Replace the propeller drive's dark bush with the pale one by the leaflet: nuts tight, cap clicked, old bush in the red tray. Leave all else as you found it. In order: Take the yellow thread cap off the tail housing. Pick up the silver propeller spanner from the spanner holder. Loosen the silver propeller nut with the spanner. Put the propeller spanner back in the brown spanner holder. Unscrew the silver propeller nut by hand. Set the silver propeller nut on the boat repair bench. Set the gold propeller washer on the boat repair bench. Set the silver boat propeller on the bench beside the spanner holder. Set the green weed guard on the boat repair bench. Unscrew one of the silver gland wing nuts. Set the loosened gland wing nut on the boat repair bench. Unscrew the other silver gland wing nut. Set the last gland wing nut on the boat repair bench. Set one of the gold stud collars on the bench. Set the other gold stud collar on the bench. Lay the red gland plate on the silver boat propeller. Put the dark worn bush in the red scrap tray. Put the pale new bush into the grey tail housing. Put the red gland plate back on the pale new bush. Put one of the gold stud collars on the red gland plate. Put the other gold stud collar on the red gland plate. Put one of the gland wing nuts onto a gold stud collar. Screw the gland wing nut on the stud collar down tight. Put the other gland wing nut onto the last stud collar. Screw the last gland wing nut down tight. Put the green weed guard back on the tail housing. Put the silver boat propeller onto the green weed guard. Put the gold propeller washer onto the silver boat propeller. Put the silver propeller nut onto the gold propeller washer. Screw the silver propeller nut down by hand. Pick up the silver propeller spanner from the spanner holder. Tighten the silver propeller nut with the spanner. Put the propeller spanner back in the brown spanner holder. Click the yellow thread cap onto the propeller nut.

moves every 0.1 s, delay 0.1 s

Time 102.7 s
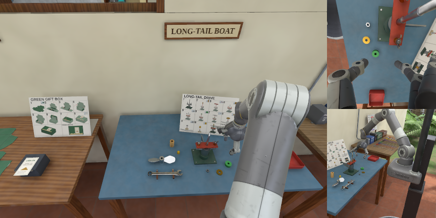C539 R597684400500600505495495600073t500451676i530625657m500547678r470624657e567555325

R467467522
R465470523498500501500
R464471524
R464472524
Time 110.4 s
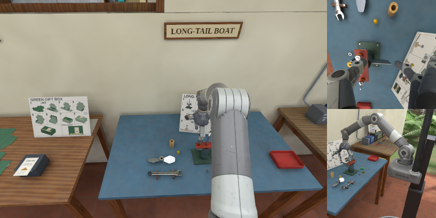C539 R556689426500600500494500600075t500449676i530625657m500547678r470624657e547569341

R485500483
R495500479
R503500479
R511500483t500496501
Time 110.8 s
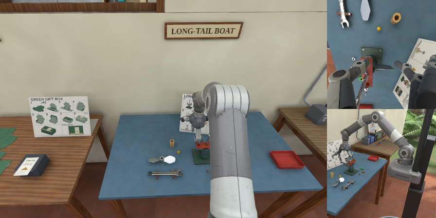C539 R551689420500600500494500600068t500456675i530625657m500547678r470624657e545565338

R518500488
R521500496t500495501
R521500504t500495501
R517500512t500497500
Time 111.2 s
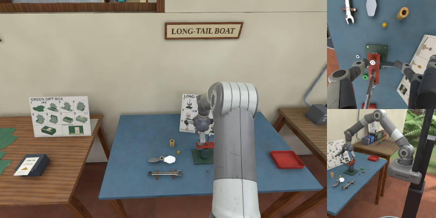C539 R557689415500600500495500600071t500452676i530625657m500547678r470624657e548562336

R511500517
R503500519
R495499519t500502500
R486499515t500504500
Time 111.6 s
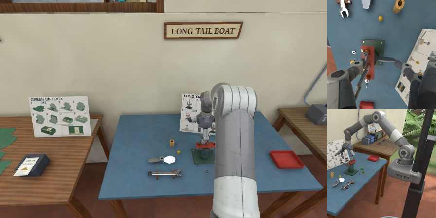C539 R561689422500600500495500600077t500447676i530625657m500547678r470624657e550567339

R481500509
R479500501t500505500
R479500494t500505499
R482500487
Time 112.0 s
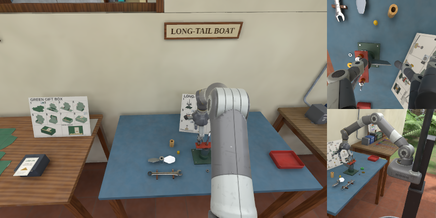C539 R556689426500600500494500600074t500449676i530625657m500547678r470624657e547569341

R490500481
R499500479t500498500
R507500481t500498501
R514500487t500498501
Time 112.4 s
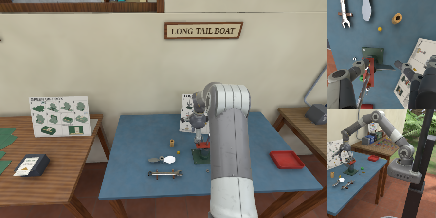C539 R551688419500600500494500600070t500454675i530625657m500547678r470624657e545564337

R519500493
R520500500t500499500
R517500505
R509500500
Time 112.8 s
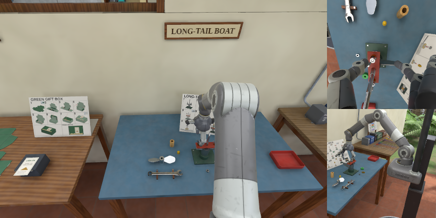C539 R558689416500600500494500600072t500452676i530625657m500547678r470624657e548562336

R501500493
R499500492
R499499497
hold
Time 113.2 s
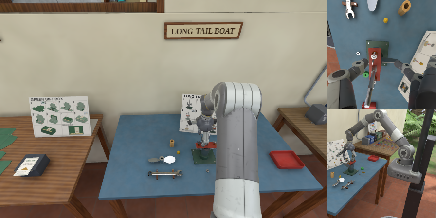C539 R560688414500600500494500600072t500452676i530625657m500547678r470624657e550561335

hold
R497501497501500500500t500504493m500496494
R495502493503500500500t500509489m500488483
R493503490504500500500t500511483m500488483
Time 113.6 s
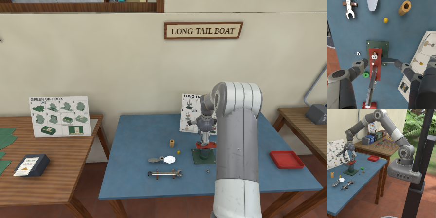C539 R560689414500600500494500600070t500452675i530625657m500546677r470624657e549561335

R492503488504500501500t500511487m500490488
R493503491503500501500t500508491m500490495
R496504495502500500500m500490499
R498505497m500495500
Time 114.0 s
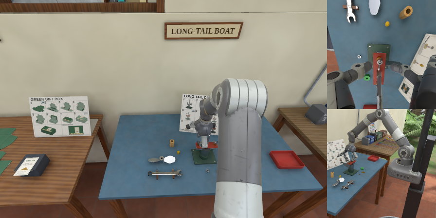C539 R557690410499600506495494600043t500466659i530625657m500531660r470624657e549557331

R499506499t500502501m500495500
R500505500t500505502m500496500
R500504500t500507501
R500502500
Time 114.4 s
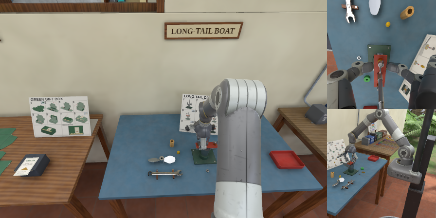C539 R556692409500600507495493600033t500468657i530625657m500525660r470624657e549557331

Rt500504500
R500500500t500499500m500498499
Rt500500499i500498502m500495498r500497503
Rt500504500i500500499m500496500r500501500
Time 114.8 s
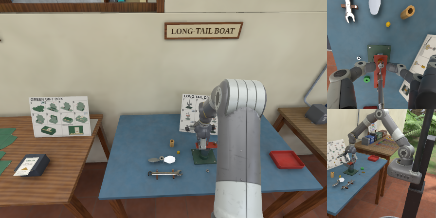C539 R556693409500600507495493600024t500475658i530625657m500522660r470624657e549557332

Rm500496501
Rt500505500i500501499m500496501r500501499
Rt500504500i500503497m500495500
Rt500504500m500495500
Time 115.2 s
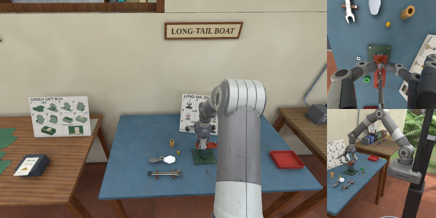C539 R556693409500600507495493600015t500478658i530621661m500516660r470625657e549557332

Rt500504500m500495500
Rt500504500m500499500
Rt500501500m500501500
Rt500501499i500503497m500497498r500499501
Rt500502498i500500499m500494497r500494505
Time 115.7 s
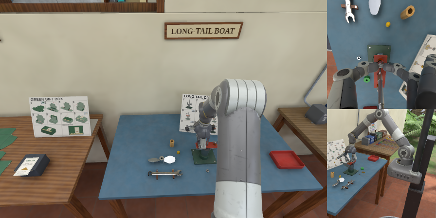C539 R556693409500600507495493600009t500481659i530620661m500514661r470624657e549557332

R500500500i500497502r500493506
R500497500i500496503m500494497r500492506
R500492500t500503498i500497502m500493497r500492506
R500485499500498500500i500498501r500492506
